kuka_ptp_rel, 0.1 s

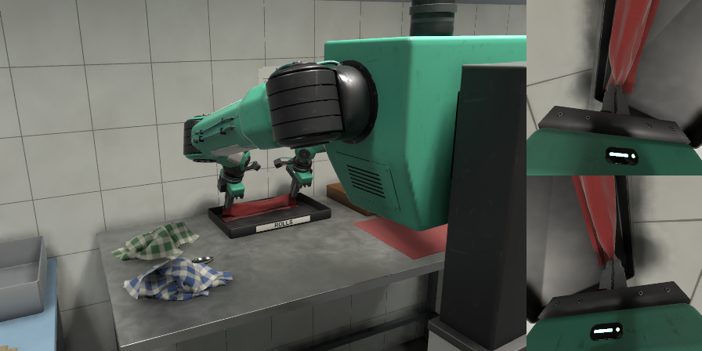R joints 78 22 -108 57 71 -47 -39, 816 -205 58, 44 -2 -90, 90 -4 44, 3. L joints 75 5 -101 43 68 -50 -42, 832 53 59, 45 -3 -89, -89 4 -45, 3. Torso joints 781. Base. Camera -508 642 567, 85 -46 -27, -48 -87 -3

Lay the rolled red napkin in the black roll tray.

R: PTP_REL {A1 -0.23, A2 0.71, A3 -0.33, A4 1.45, A5 -1.61, A6 0.85, A7 1.90}
R: GRIP(4.4)
L: PTP_REL {A1 0.44, A2 0.50, A3 -2.13, A4 1.60, A5 -0.08, A6 1.12, A7 2.24}
L: GRIP(4.4)
SET_torso({t1 1.0})
